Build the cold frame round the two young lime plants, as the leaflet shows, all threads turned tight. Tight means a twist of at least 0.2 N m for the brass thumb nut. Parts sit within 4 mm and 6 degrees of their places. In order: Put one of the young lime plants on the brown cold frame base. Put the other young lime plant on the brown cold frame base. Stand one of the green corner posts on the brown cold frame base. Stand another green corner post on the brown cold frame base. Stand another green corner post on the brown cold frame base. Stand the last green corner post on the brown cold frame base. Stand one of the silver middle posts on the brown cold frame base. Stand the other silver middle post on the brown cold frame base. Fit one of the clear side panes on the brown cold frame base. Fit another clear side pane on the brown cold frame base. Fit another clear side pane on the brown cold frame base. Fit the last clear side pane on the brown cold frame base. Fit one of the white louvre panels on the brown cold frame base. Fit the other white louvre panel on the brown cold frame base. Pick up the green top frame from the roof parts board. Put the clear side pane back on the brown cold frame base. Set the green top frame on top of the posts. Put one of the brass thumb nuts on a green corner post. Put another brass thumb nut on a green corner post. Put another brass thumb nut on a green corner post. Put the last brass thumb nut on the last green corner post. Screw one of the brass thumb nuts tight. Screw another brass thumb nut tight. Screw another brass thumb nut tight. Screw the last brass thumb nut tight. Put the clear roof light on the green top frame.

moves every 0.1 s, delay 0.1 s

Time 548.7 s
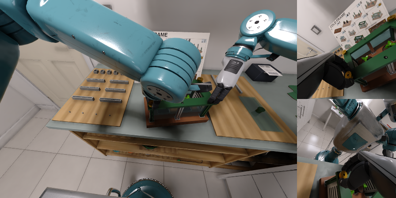C549 R561569312499600500434500425022t515525624i524562625m506561625e610526274 L502569306500600501530500404021t515472624i524436626m507436625e442502300 E506549

R501500500500547499500i500499500m500500499e528499467 L499501500499547500500t501487497i499506499m500503499
R501500500500553500500t501506499i499496499m500498498 L499500499500554500500t500489497
R501500500500555500500t501511498i499494498m500495497e528498458 L499500499501555500500t500489497i499507498m500504499e445518497
R502500500500555501500t501514497i499493498m499492497 L500500500500555499500t500488497i499509497m499505498
R501500500501554501500 L499500500500553499500
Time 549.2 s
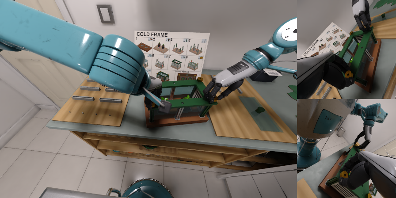C549 R561569312501600500400501500018t515528624i523560625m507562625e622526258 L502569306499600500447500415018t516470624i524436626m507436625e420508300 E506549

R501500499501551501500m499490496 L499500500500550499500
R501500499500548501500e509495474 L500500501500547499500t500488496e484514497
R501500499500546501500 L501500501500545499500e491521502
R501500499500545500500m500489496 L500499501500545499500
R501500498500546500500 L500500501500546500500
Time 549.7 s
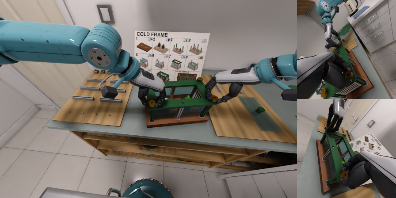C549 R561570312500600500437500577017t515529624i524560625m506563626e629524243 L502570306500600500401500486018t516469624i525437625m506437624e406519298 E506549

R501500498500548500500 L501500501500548500500
R501500498500550500500 L501500500500550500500
R500500499500553500500e478475533 L500500500500552500500
R500500499500555499500 L500500501501554500500
R500500499500555499500 L501500500501555500500
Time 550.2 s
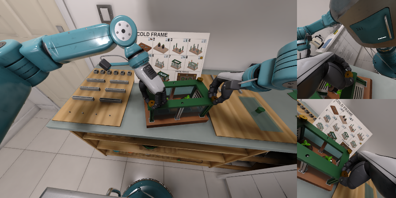C549 R561570312499600499511501599017t516529624i524559625m507562626e623517251 L501570307500600499421500562017t516469624i525437625m505437625e417532305 E506549

R500500499500550499500t500507498i499497499m500493497e463479538 L501500500501549500500t500493498i499505499m501503499e547500507
R499500498501534499500t500502500i500499500m500498500 L501500500501533500500t500498500i500501500m500501500
R499500498500518499500t500499500i500501500m500501500 L500499500501518501500t500501500i500499500m500499500
R499500498500507500500t500499500i500501500m500501500 Lt499501500i500499500m500498500
Rt500498500i500502500m500501499 L500500500t499501500i500498500m500498500
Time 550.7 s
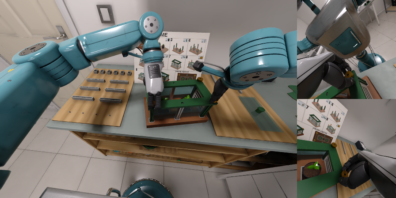C549 R561569312500600500574500567020t516528624i524561625m507565627e609508267 L502569307500600499482501598020t516471624i525436626m506436625e436534308 E506549

Rt500497500i500502500m500501500 L500500500501500500500t500502500i500497500m500497500
Rt500495500i500508500m500506499 Lt500505500i500495500m500495500
Ri500509500m499506499 L500500500i499496500
Rt500498501 Li499497500
R500500500500498500500i500502500m500501500 L500500500500498500500
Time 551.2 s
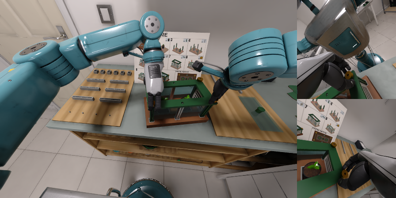C549 R561569311500600500575500567032t515523624i524570625m506571625e609508267 L502569307500600500482500598030t516476624i524431626m506430625e436533308 E506549

R501497500500491500500i500499500m500499500 L500497500500491500500m501500500
R502495500500481500500 L499495500500481500500
R501496500500467500500m500499500 L499496500500467500500e467496496
R500498500500455500500 L500498500500455500500e458494493
R500499500500449500500 L500499500499449500500
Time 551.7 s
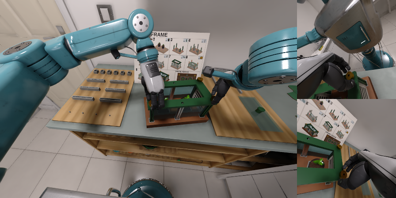C549 R562568311500600500546500589032t515523625i524570625m506571625e615510261 L501568307500600501449499586032t516476624i524430626m507430625e429533308 E506549

R501500499500448500500 L500500499499448500500
R501500500500449500500e522522465 L500500499500449500500e460484485
R501499501500450501500 L500500499500450499500
R501499501500452501500 L499500499500452499500
R501500501501454501500 L500500499499454499500e488470487
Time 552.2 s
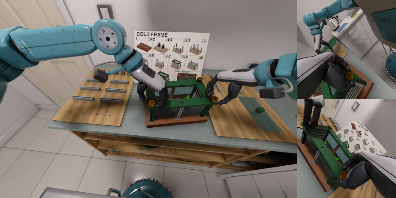C549 R562568311501600499457501590032t515523625i524570625m506571625e628522244 L501568307499600501401499511032t516476624i524430626m507430625e409526302 E506549

R500500501501455501500 L501500499499455499500
R500500501500455500500 L500500499499455500500e507479497
R500501501500453500500 L500500500500453500500e517491505
R500501501500450500500 L501499501500450500500
R500501500500448500500t500502500i500498500m500498500e483499536 L501500500500448499500t500499500i500502499e539478506
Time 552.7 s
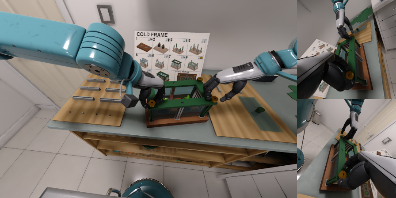C549 R562568311500600500404500529032t515523625i524570625m506571625e627525248 L501568306499600500425499433032t516476624i524430626m507430625e409514299 E506549

R500501500500448500500 L501501500500448500500t500495499i500504499m500502499
R499501500500448499500t500506500i500495500m500495500 L501502500500448500500t500496500i500505500m500504500
R499502501500448499500t500506500i500495500m500495500e471499539 L501502501500447501500e556484501
R499503501500453500500t500506500i500495500m500495500 L500502500500453501500t499498501i500504501m500503501
R500503500500466500500t500506500i500495500m500495500 L500503499500465501500t499497500i500505500m500504500
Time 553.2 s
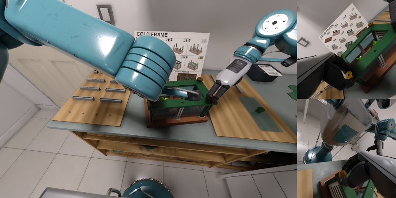C549 R562569312499600500420499440022t516529625i524565626m506565625e616525267 L502569307501600500509500400023t516472624i524435625m507434625e433505300 E506549

R500503500500482499500t499501499i499500500m500495500 L500503499500481501500t500496500i500506500m500505500
R500503500501497498500t500506498i499497499m500498499 L500502500500497501500t500501500i500501499m500505500
R500502500501515499500t500512496i499495498m500497498 L500501500500515500500t501496499i499503499m500501499
R501501500500535499500t501518495i499492498m500495497e521499477 L500501499499535500500t501490497i499505498m499502498
R501501499500549499500t501516495i499493498 L499501499499549500500t502484496i498508498m499504498
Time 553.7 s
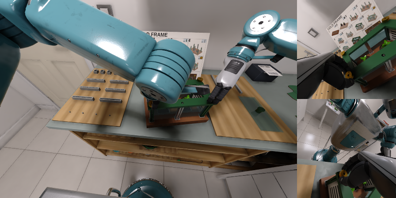C549 R562569312500600500430500429018t515530625i524563625m506563625e612526272 L502569307500600501524501403020t515472624i524438625m507437625e440504300 E506549

R501501499500554500500m500494498e530498459 L499500499500554500500t501486496e445515499
R501501499500555501500 L499500500500555499500m500505498
R501501500500555500500t503515496 L499500500500555499500i499509497
R500501500500553500500 L499500500500553499500t500488496e459520493
R500501499501550501500e512498468 L499500500500549499500
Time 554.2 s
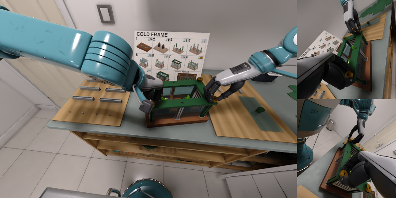C549 R562569312501600499403501524017t514531624i524563625m506563625e625526253 L502570306499600500429499430017t516469624i524438626m506437625e414513300 E506549

R500501498501547501500 L500500501500547499500
R500501498500546500500 L500500501500546499500e492527504
R499501499500546500500t504514496m499493497e500491494 L500500501500545499500
R500501500500547500500 L500500502500546500500
R500501499501548500500 L500499501500548500500t499488497
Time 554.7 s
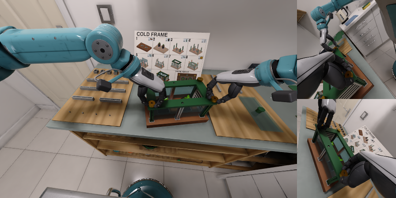C549 R562569311500600499454501589017t514531624i524563625m506563625e629524242 L501570306500600500400500506017t516469624i525438625m506437624e406524300 E506549

R499501500500550500500 L500500501500550500500
R499501500500552500500e476474535 L500500501501553500500
R499501500500554500500 L501500501501554500500
R500501500500555499500 L501500500501554500500
R500501500500547499500t502508498i499496499m500497499 L501500500500547500500t500493498i499504499m500503499e545500506
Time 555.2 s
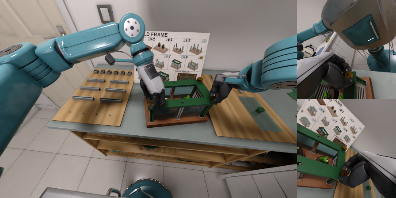C549 R562569311499600499543501590017t515531624i524563625m506563625e620513256 L501570307500600500446501584017t515470624i525438625m506437624e423534307 E506549

R499500500501531499500t500501500i500499500m500499500 L500500500501531501500t500499500i500501500m500501500
R500500499500515499500t500499500i500501500m500501500 L500500500501515501500t500501500i500499500m500499500
R500501499500506499500t500499500i500502500m500502500 Lt500501500i500499500m500498500
Rt500498500i500502500m500502500 Lt500502500i500498500m500498500
Rt500498500i500502500m500503500 Lt500502500i500497500m500497500
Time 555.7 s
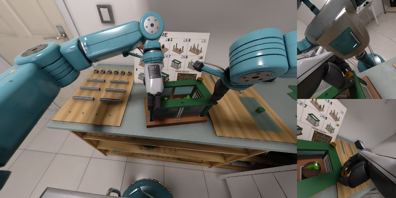C549 R562570311500600500575500566021t515529625i525566626m506565625e609508267 L501570307500600499482501598021t515472624i525437626m506435625e436534308 E506549

Rt500494500i499505500m500506500 Lt500505500i500493500m500495500
Rm500504500 Lt500504500i499494500
Ri500502500
Rm501501501
R500498500500496500500 L500498500500497500500m501500500
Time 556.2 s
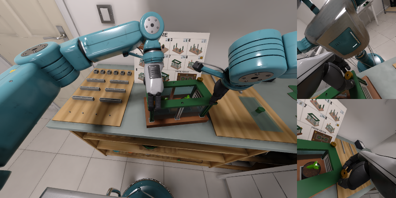C549 R562570311500600500575500566032t514524625i524570626m506570625e609508267 L501570307500600500482500598031t515476624i524430626m506430625e436534308 E506549

R500496500500488500500m501500500e507498490 L500496500500489500500
R500495500500477500500 L500495500500477500500
R500497500500462500500 L499497500500462500500e465496496
R500499500500452500500 L499499500500452500500
R501499500500449500500 L499499499500449500500
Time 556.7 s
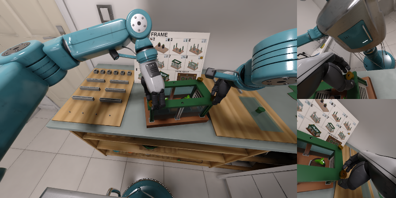C549 R562568311500600500541500591032t515523625i524570626m507570625e616510260 L501568307499600500444499583032t515477624i524429626m507430625e428533308 E506549

R501500500500449501500 L500500499500449500500e456488486
R501500500500449501500 L500500500499449499500
R501500500500450501500 L500499500499450499500
R501500501500453501500e506512489 L500500499500453499500
R500500502501454500500 L500500499500455499500
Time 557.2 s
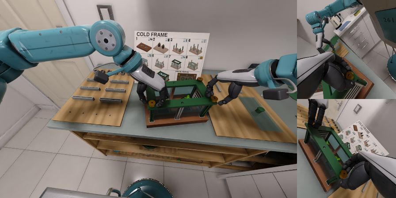C549 R562568311500600499453501588032t515523625i524570626m507570625e628523243 L501568307499600500400499505032t515477624i524429626m507430625e408526301 E506549

R500499501501455500500 L500500499500455500500
R500500501500454500500 L500500499499454500500e510474497
R501500501500452500500 L501500500499452500500
R500500501500450500500t501502500i499498500m500499500e486498531 L501500500500450500500t500499500i500502499
R500501500500448500500 L501500500500448500500t501498500
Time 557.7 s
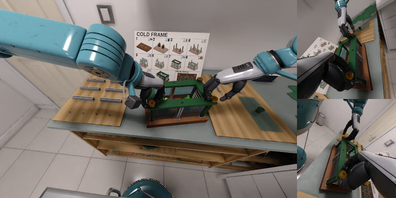C549 R562568312500600500403500523032t515523625i524570626m507570625e627525249 L501568306499600499429499429032t515477624i524430626m507430625e410513298 E506549

R499502500500448500500i500498500 L501501500500448500500t501500500i500501500e550478504
R499503500500448500500t500506500i500494500m500495500 L501502501500448500500t500496500i500503500m500504500
R500502501500448499500e470499538 L501502501500448500500e553485499
R500502500500457499500t500506500i500494500m500495500 L500503500500456501500t500496500i500504500m500504500
R499503500500470499500t500500499i500499500m500495500 L500503499500469501500t500496500i500503500m500504500
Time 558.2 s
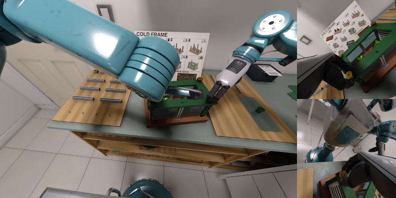C549 R562569312499600500418500442022t515528625i524564626m507565625e615525268 L502569307501600500506500400025t515473624i524433625m507433625e434503300 E506549

R500503500t500503499i500498499m500499500 L500503499i500504500m500504500
R500502500500501499500t500509498i499496499m499498499 L500502499500502500500t500501500i500499500m500504500
R500501500500521499500t500515496i499493498m499496498e513499486 L500501500500522500500t501497499i500501500m499500500
R500501500500541500500t501516495i499493498m500494497 L500501500500540500500t501491498i499503499m499502499
R501501500500552500500t502515496i499493498e530499463 L500500499500551500500t501487496i499506498m500504498e448510501
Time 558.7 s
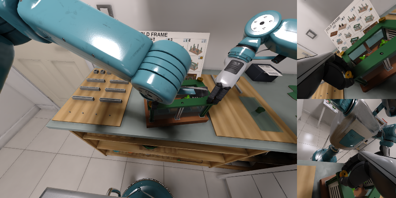C549 R562569312500600500422500437018t514530624i524562625m506564625e612525271 L502570306500600500512500401020t516471624i524435625m506437625e439503300 E506549

R501501500500554500500m500493497 L500499499500554500500t500487496i499506498m500505498
R501500499500554500500 L499499500500555500500
R501501499501555501500e522499459 L499499500500554499500t500489497e451522493
R500501499501552501500 L500499500500551499500
R500500499500548501500 L500499500500548499500
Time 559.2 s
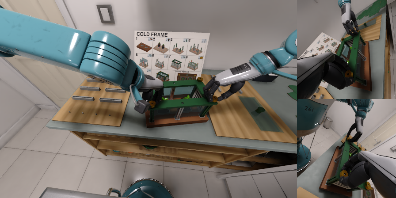C549 R562570312501600500402501520017t514531624i524562625m507564625e626525251 L501570306499600500431499427017t516468624i524435625m506437625e412512299 E506549

R500501499500546501500 L500499501500546499500
R500501499500546500500 L500499501500545499500
R500500499500546500500e499491497 L500499500501546500500
R500501499500547500500 L500499501501547500500
R500501499501548500500 L500499500500549500500
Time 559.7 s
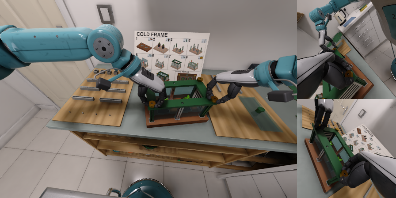C549 R562570311500600499458501591017t514531624i524562625m506564625e629523243 L501570307500600500401500511017t516468624i524435625m506437625e406523300 E506549

R500501500500551499500e482477529 L500500500500551500500t499490497m500506498
R500501500500553499500 L500500500501553500500
R500501500500555499500t504514496i498493498e465470543 L500500500501554500500
R500501500500554499500t503513496 L500500500500554500500m500505498
R500500499500542499500t501506499i499497499m500497499 L500499500500542500500t500496499i500503499m500502499
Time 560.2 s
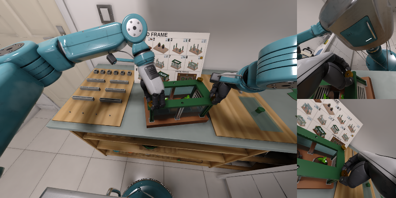C549 R562570311499600500549501587017t515531624i524562625m506564625e618512257 L501570307500600500451500587017t515468624i524436625m506437625e424533307 E506549

R500501499500525499500t499500500i501500500m500501500 L500500500501525500500t501500500i500499500m500499500
R500500499500512499500t499499500i501501500 L500500500501511501500t500501500m500499500
Rt500499500i500502500m500502500 L500500500501504501500t500501500i500498500m500498500
Rt500498500i499502500m500502500 Lt500502500i500498500m500498500
Rt500496500i499504500m500504500 Lt500504500i500496500m500496500
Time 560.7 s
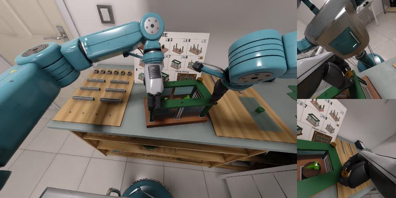C549 R562570311500600500575500567022t514529625i525564626m507566625e609508267 L501570307500600500482500598022t516470624i524434625m506434625e436534308 E506549

Rt500495500i500507500m500505500 Li500497500
Ri500507499m500503500 Lt500503500i500499500m500497500
Rt501498500i500503500m500501500 Lt500502500
Lt500502500i500499500m501499500
R500498500500494500500i500499500 L500498499500494500500
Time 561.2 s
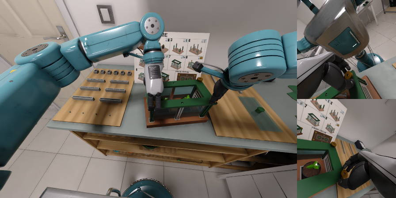C549 R562570311500600500574500567032t514524625i524572625m507571625e609508267 L501570307500600500482500598029t515474624i524431625m506430625e436534308 E506549

R500495500500486500500 L500495499500486500500e486495499
R500495500500472500500e521505478 L500495500500472500500t500501500e473494498
R501498500500459500500e531514467 L499497500500458500500e461496495
R501500500500451500500 L499499500500450500500
R501500499500448501500 L500500500499448500500e455491488
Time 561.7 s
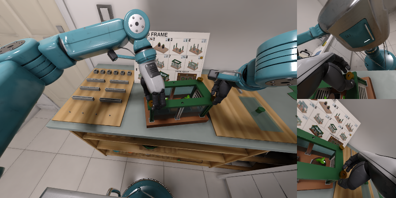C549 R562568311500600500536500593032t515524625i524571625m507571625e617510258 L501568307499600501439499579031t515476624i524430625m507430625e426532307 E506549

R501500500500448501500 L500500499499449499500
R501500500500450500500e517521472 L500500499500450499500
R500500501500452500500 L500500499500451499500
R500500501500453501500 L500499499500453499500e484467485
R501500501500454501500 L500500500499455499500
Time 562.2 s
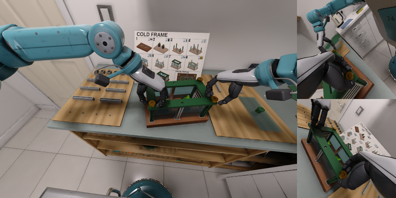C549 R562569311501600499449501586032t515524625i524571625m507571625e628522243 L501569306499600500400499500032t515476624i524430625m507430625e407524301 E506549

R501500501501455500500 L500500500499456499500
R500500501501456500500e494501517 L500500499499456500500
R500500500500453500500 L501500499500453500500
R500500500500450500500t500501500i500498500m500498500 L501500500500450500500t500499501i500501501m500502500
R500502501500448500500t500504499i500499500m500499500e480501539 L501501501500448500500t500499500i499500500
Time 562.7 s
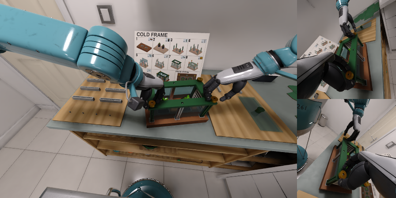C549 R562568312500600500404500529032t515524625i524571625m507571625e626525249 L501569306499600500426499433032t515476624i524430625m507430625e411509297 E506549

R500502501500448500500t500502500i500499500m500499500 L501501501500448500500t500494499i499503499m500504499
R499502500500448499500t500505500i500496500m500495500e472498540 L501501500500447500500t500496500i500505500m500504500
R499502500500449499500 L501501500500449500500i500503500m500505500
R499502500500459499500t500504500i500495500m500495500 L500503499500459501500t500498501i500503501m500504501
R500503500500473499500t500499500i500495500m500495500 L500504499499473501500t500496500i500504500m500505500
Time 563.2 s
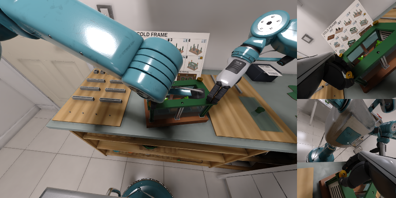C549 R562569312499600500425499434022t515528625i524566625m507565625e614525269 L502569307501600500517500401023t515472624i524434625m507435625e436500299 E506549

R500503500500490499500t500499500i500495500m500495500 L500503499500490501500t500501500i500505500m500500499
R500502500500505499500t500503499i499500500m500499500e502496497 L500501500500505500500t500499500i500501500m500502500
R501501500501525499500t500510498i499499499m500499499 L500501500500525500500t501493498i499503499m500504499e477499500
R501501500501543499500t501515496i499496498m500497498 L500500499500543500500t501487497i499505498m500506498
R501500499500553500500t502515496i499493498m499494497 L500500499500552500500t501488497
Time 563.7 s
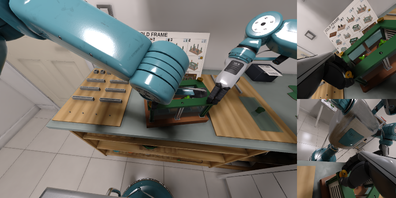C549 R562570312501600500420501440019t514530624i524564625m507563625e613525271 L502570306500600500509500400019t516471624i524436626m507438626e438500298 E506549

R501500499500555501500t503514496m499493497e529501458 L500500499500554499500t500488497i499506499m499506498e444520500
R500500499500555501500 L499500499500555499500t500488496i499507498
R500499499500554501500 L499500499500554500500t500486496m500507497
R500499499500550501500i499493498 L499500500500550500500t500487496m500508497e465520494
R500500499501546501500e509495472 L500499500500546499500i499508498
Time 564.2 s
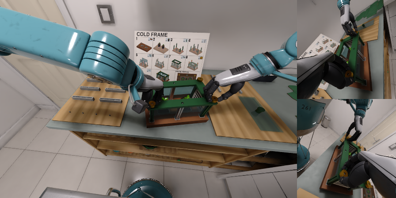C549 R562570311501600499405501533017t514531624i524563625m506563625e626525251 L501570306499600500423500436017t516469624i524436625m506437625e412510298 E506549

R500499499501544500500 L500499500500544499500
R500499499500544500500 L500499500500544500500e496531508
R500500499500544500500 L500500500500544500500e506545514
R499500499501546500500 L500500500500546500500
R499500499501548500500 L499500500500548500500
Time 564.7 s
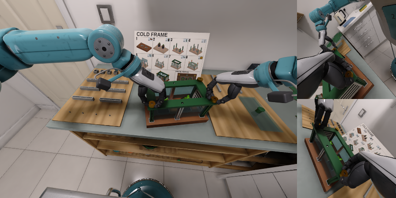C549 R562570311500600499458501591017t514531624i524563625m506562625e628522242 L501570306500600500401500511017t516469624i524437626m506438626e406525300 E506549

R500500500500551500500 L500500500501551500500
R500500500500553500500 L500500500501553500500
R499500500500554499500e465470543 L500500501501554500500
R499500500500554499500t503512497m500495498 L500500500500554500500t500488497i499506498m500507497e548497508
R500499500500542499500t502505499i499497499m500498499 L500500500500542500500t500495499i499503499m500503499
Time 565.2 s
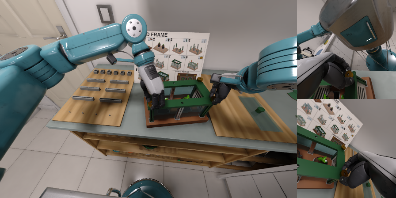C549 R562570311499600500540501592017t514531624i524563625m506562625e618512257 L501570307500600500443500582017t516469624i524437626m506438626e425535307 E506549

R500500500500525499500t500499500i500501500m500501500 L500500500501525501500t500501500i500499500m500499500
R500500499500512499500 L500500500502511501500
Rt500499500i500502500m500502500 Lt499501500i500498500m500498500
Rt500498500i500502500m500502500 Lt499502500i500498500m500498500
R500500500t500496500i500504500m500504500 L500500500500500500500t500504500i500496500m500496500
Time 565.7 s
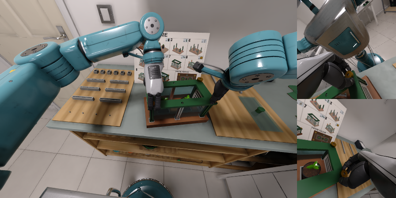C549 R562570311500600501575500566021t514529624i524566625m506564625e609507266 L501570307500600500482500598021t516471624i524435626m506435626e436534308 E506549

Rt501495500i500504500m500505500 Lt500506500i500495500m500493499
Lt500504500m500495500
Ri499501500 Lm501498500
R500498500499494500500 L500498500500494500500
R500495500499486500500 L500495500500486500500
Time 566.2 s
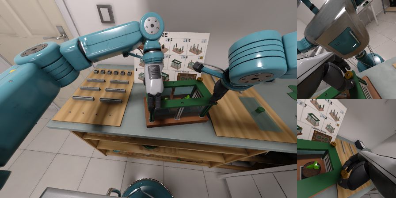C549 R562570311500600500574500567031t515524624i524570625m506570625e609507267 L502570307500600500481500598032t515477624i524430626m506429626e436534308 E506549

R500495500500473500500 L499495500500473500500e475495498
R500498500500460500500 L499498500500460500500e462494495
R501499500500452500500m501501500 L499499500500452500500
R501499500501450500500e533525459 L500500500499450500500
R500500500501449501500 L500500500499450500500
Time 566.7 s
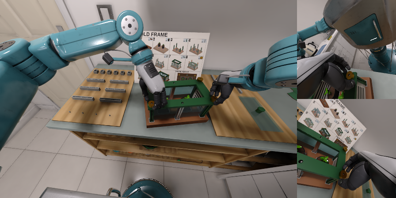C549 R562568311501600499520501598031t515524624i524570625m506570625e620513255 L501568307499600501427499568032t515477624i524429626m507430626e422532306 E506549

R500500500500450501500 L500500499500450499500e466481485
R501500500500451500500 L500500499500451499500
R501499501500453500500 L500499499500453499500
R501500501500454501500 L500499499499454499500
R501500501500454501500e497502509 L500500499499455499500
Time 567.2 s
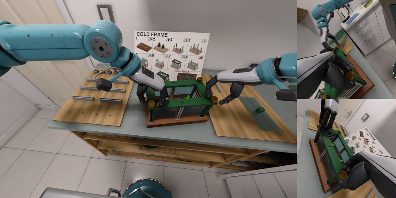C549 R562568311501600499437501577032t515524624i524570625m507571625e629523242 L501568306499600500401499486032t515477624i524429626m507430626e406522300 E506549

R500500501500454500500 L500500499499454500500
R500500501501452500500 L501500500500452500500
R500501500500450500500 L501500501500450500500t500497500i499502500m500502500e535474503
R500501501500449500500t500505500i500498500m500498500 L501501500500449500500t500493499i499504499m500503499
R499501501500449500500t500503500i500496500m500497500 L501501500500449500500t500496500i500504500m500504500
